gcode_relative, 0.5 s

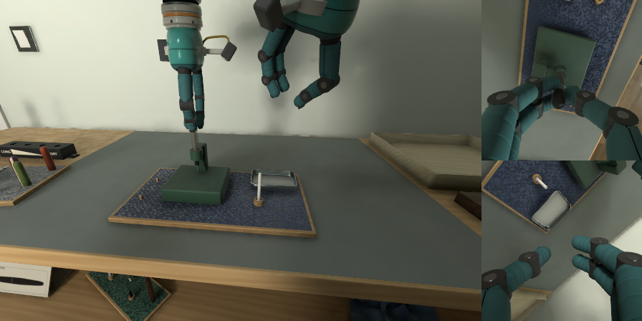R 531 -15 1020, 49 11 -87, 52 76 39, 22, tips 0 -21 146, 12 19 147, -12 19 147. L 565 155 960, 0 0 -100, -98 -21 0, 5, tips 0 11 146, 12 -10 147, -12 -10 147. Base. Head 8 25. Camera 199 13 1056, 90 13 -42, 14 -99 0

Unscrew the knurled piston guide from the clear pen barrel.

T1 G91 G1 X0.0 Y0.0 Z0.0 A0.0 B0.0 C0.0 S22.5
T2 G91 G1 X2.7 Y-2.4 Z0.0 A0.0 B0.1 C60.4 S0.1
T2 M100 (thumb) 0.0 -4.2 -2.4
T2 M100 (index) 0.0 2.9 -1.4
T2 M100 (middle) 0.0 3.4 -1.2
